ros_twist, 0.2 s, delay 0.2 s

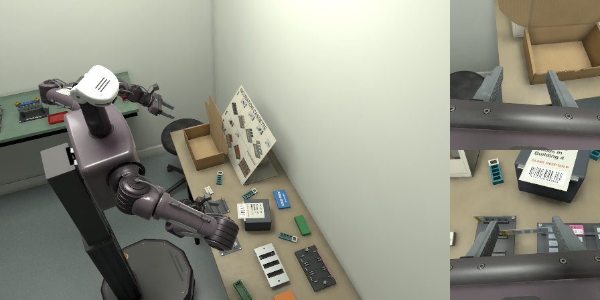R 394 -172 932, 77 -4 -64, -5 -100 1, 75. L 410 400 1049, 72 -26 -64, -34 -94 0, 61. Base. Camera 42 -898 2236, 31 59 -75, 89 -46 0

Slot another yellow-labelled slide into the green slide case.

right_twist: {linear: {x: -0.053, y: -0.215, z: 0.005}, angular: {x: 0.04, y: 0.02, z: 0.06}}
right_gripper: {position: 0.072}
left_twist: {linear: {x: 0.000, y: 0.000, z: 0.000}, angular: {x: 0.00, y: 0.00, z: 0.00}}
left_gripper: {position: 0.061}
cmd_vel: {linear: {x: 0.000, y: 0.000}, angular: {z: 0.00}}
